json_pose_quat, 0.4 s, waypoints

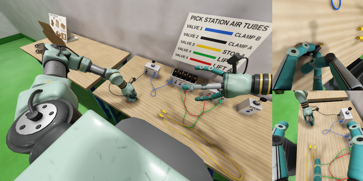R 435 -30 318, 9 81 -58, 83 -38 -40, 142, tips 0 -82 147, 71 41 147, -71 41 147. L 411 252 18, 21 -51 -84, 31 -78 55, 23, tips 0 -28 102, 14 -8 147, -13 -7 147. Base. Head 33 52. Camera 87 41 605, 52 33 -79, 54 -84 0
{"right": {"position": [0.435, -0.030, 0.318], "rotation": [0.379, -0.792, -0.405, -0.253], "gripper": 0.142, "thumb": [0.000, -0.082, 0.147], "index": [0.071, 0.041, 0.147], "middle": [-0.071, 0.041, 0.147]}, "left": {"position": [0.411, 0.252, 0.018], "rotation": [0.280, 0.941, 0.180, 0.057], "gripper": 0.023, "thumb": [0.000, -0.028, 0.102], "index": [0.014, -0.008, 0.147], "middle": [-0.013, -0.007, 0.147]}, "base": [0.000, 0.000, 0.000], "head": [0.569, 0.905]}

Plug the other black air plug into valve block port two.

{"right": {"position": [0.436, -0.030, 0.318]}, "left": {"position": [0.410, 0.252, 0.013], "rotation": [0.280, 0.941, 0.180, 0.055], "gripper": 0.005, "index": [0.006, -0.008, 0.145], "middle": [-0.003, -0.008, 0.144]}, "base": [0.000, 0.000, -0.001]}
